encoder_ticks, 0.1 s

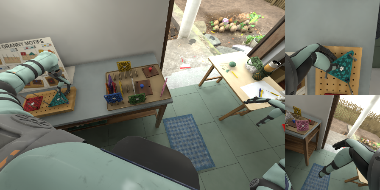R joints 19 22 32 108 110 -138 42, 421 -337 176, -15 40 -91, 94 34 0, 81, tips 13 -10 103, 18 89 104, 3 90 105. L joints 17 76 -27 59 117 -107 4, 267 622 63, -80 5 -60, -58 19 79, 15, tips 13 -26 105, 18 -53 106, 3 -53 106. Torso joints 284. Base. Head 20 54. Camera 103 26 617, 48 20 -85, 34 -94 -3
2269,2300,2411,3280,3301,482,2529,81,13,-10,103,18,89,104,3,90,105,2243,2910,1745,2723,3384,836,2097,15,13,-26,105,18,-53,106,3,-53,106,284,0,0,2048,2274,2662

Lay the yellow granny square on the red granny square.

2269,2300,2411,3279,3301,482,2528,81,13,-10,103,18,89,104,3,90,105,2266,2905,1742,2714,3391,822,2110,17,13,-24,105,18,-55,106,4,-55,105,284,0,0,2048,2274,2662
